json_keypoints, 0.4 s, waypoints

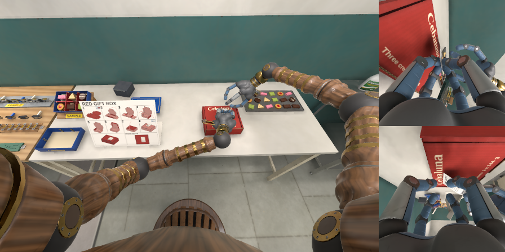R 799 -201 1003, -6 58 -81, -78 48 40, 40, tips 0 -30 179, 30 0 179, 0 30 178, -30 0 179. L 701 -168 993, 90 -18 -39, 41 66 64, 1, tips 0 11 177, 12 0 178, 0 -9 177, -12 1 177. Base. Head 5 55. Camera 110 4 1685, 57 5 -82, 9 -100 0
{"right": {"points": [805.8, -270.6, 1100.4, 822.3, -215.1, 991.1, 775.6, -186.4, 1015.1], "thumb": [0.0, -29.6, 178.9], "index": [29.7, 0.1, 178.7], "middle": [0.0, 29.9, 178.5], "ring": [-29.7, -0.3, 178.7]}, "left": {"points": [592.3, -146.8, 1040.0, 704.9, -161.0, 999.6, 696.4, -174.8, 986.2], "thumb": [0.0, 11.4, 176.7], "index": [12.2, 0.1, 178.0], "middle": [0.0, -9.3, 176.9], "ring": [-11.9, 1.3, 176.8]}, "base": [0.0, 0.0, 0.000], "head": [0.086, 0.961]}

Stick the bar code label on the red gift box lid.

{"right": {"points": [792.0, -247.0, 1089.6, 808.6, -191.5, 980.3, 761.7, -162.7, 1004.3], "thumb": [0.0, -29.2, 178.5], "index": [29.6, 0.1, 178.2], "middle": [0.0, 30.1, 178.1], "ring": [-29.7, -0.3, 178.3]}, "left": {"points": [588.9, -151.4, 1022.5, 698.5, -165.1, 974.6, 689.8, -178.6, 962.7], "thumb": [0.0, 8.0, 174.7], "index": [3.0, 0.1, 172.9], "middle": [0.1, -2.2, 172.8], "ring": [-5.7, 0.2, 173.5]}, "base": [0.0, -0.1, 0.000], "head": [0.085, 0.961]}
